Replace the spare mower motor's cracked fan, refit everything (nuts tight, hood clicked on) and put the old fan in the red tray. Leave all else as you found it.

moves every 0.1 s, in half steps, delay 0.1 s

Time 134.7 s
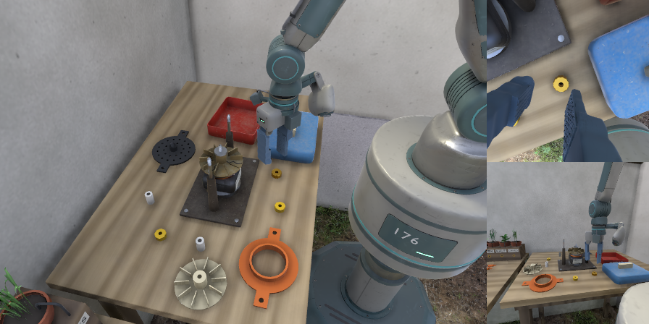C544 R521634400503600503582496558040e569492387

R436406474499550502500
R418426467499564502500
R403452460497576503500
R404476463499574504500
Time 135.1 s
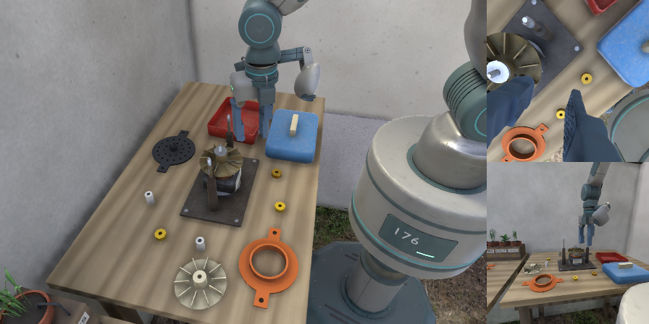C544 R508618395503600501596497527040e576489383

R420496469499564504500
R446512477499546504500
R473524489500524503500
R491534498500508503500
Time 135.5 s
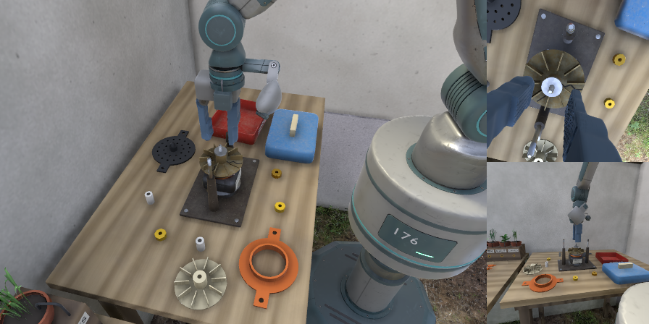C544 R490617388501600500598499479040e566493382

R500542500
R502540501
R502528501
R502518501
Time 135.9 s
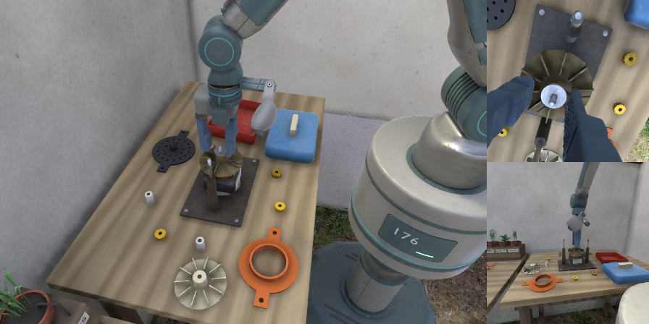C544 R489625387500600500597500477040e560496382

R500510500
R500504500
hold
hold
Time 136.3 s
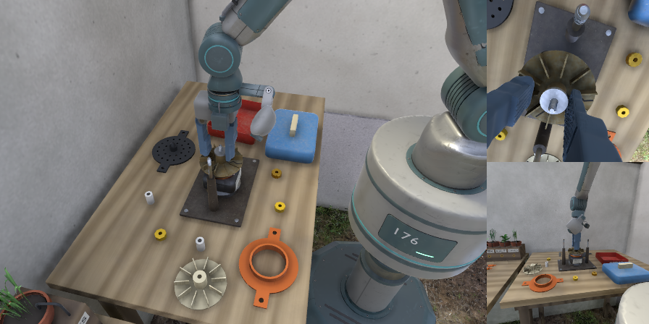C544 R489628387500600500597500477040e558498382

R502496501500500500460
hold
hold
hold
R504496501
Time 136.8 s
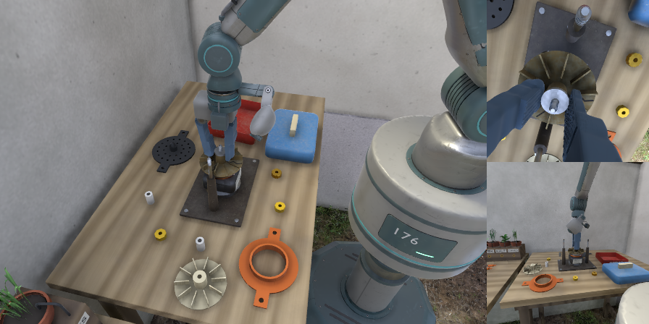C544 R489628387500600500597500477028e558498382

R504480501
R504462501
R503440503
R505430507
